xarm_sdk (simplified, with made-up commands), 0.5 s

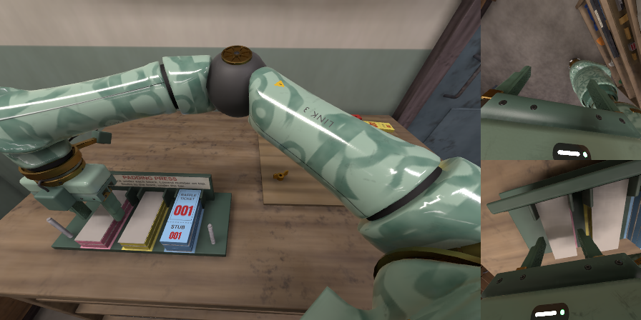R 536 54 57, 0 0 -100, -64 -77 0, 62. L 320 404 58, 0 0 -100, 0 -100 0, 110. Base. Head -37 41. Camera 200 -50 385, 60 -45 -66, -60 -80 0
right.set_servo_cartesian([535.6, 53.7, 56.9, -180.0, -0.3, -39.6])
right.set_gripper_position(480)
left.set_servo_cartesian([320.1, 403.7, 58.0, 179.9, 0.2, 0.0])
left.set_gripper_position(850)
base.move(0.0, 0.0, 0.0)
head.move(-36.8, 41.5)

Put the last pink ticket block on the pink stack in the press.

right.set_servo_cartesian([525.3, 13.2, 122.2, -180.0, -0.3, -39.6])
left.set_servo_cartesian([320.0, 403.5, 58.2, 179.9, 0.2, 0.0])
base.move(-0.1, -0.1, 0.0)
